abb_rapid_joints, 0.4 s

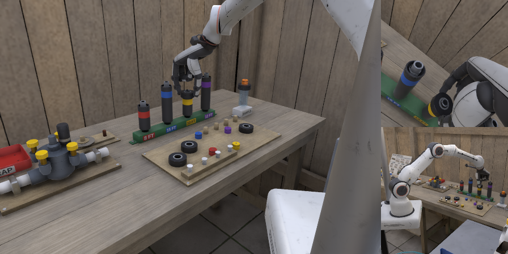R joints -27 45 68 17 43 -57, 722 426 916, 0 0 -100, 58 81 0, 26, tips 6 34 176, 28 98 178, 9 63 99, -14 58 88, -31 58 79. Torso joints 488. Base. Camera -270 280 1218, 90 12 -41, 13 -99 1
MoveAbsJ [-26.8,45.1,67.6,17.1,42.6,-56.6], vmax, fine, tool0;
g_MoveTo 25.7;
Set_thumb [6.2,33.5,175.6];
Set_index [28.3,98.3,178.4];
Set_middle [9.2,62.8,98.6];
Set_ring [-14.2,58.1,87.8];
Set_little [-30.7,57.8,78.7];
Set_torso [488.5];
Set_base [0.0,0.0,0.0];

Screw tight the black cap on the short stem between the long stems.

MoveAbsJ [-26.9,44.9,67.9,16.4,42.1,-55.2], vmax, fine, tool0;
g_MoveTo 26.3;
Set_thumb [21.6,31.1,176.4];
Set_index [21.5,100.9,177.8];
Set_middle [9.2,62.8,98.7];
Set_ring [-14.3,58.3,87.6];
Set_little [-30.2,57.9,78.7];
Set_base [0.2,0.0,-0.1];
